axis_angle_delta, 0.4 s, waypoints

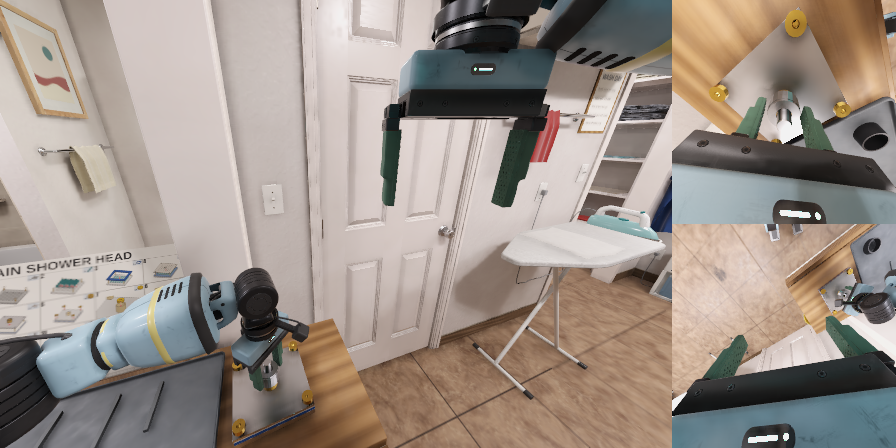R 419 -106 487, 0 0 -100, 0 100 0, 110. L 511 161 70, 0 0 -100, -91 42 0, 49. Base. Camera 180 3 544, 93 3 -36, 3 -100 0

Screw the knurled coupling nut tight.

right position: 0.0 0.0 0.1; rotation: -0.72 0.66 0.22 0.1
left position: 0.0 0.0 0.0; rotation: -0.01 -0.09 -1.00 0.2; gripper: 0.2
base: 0.0 0.0 0.0
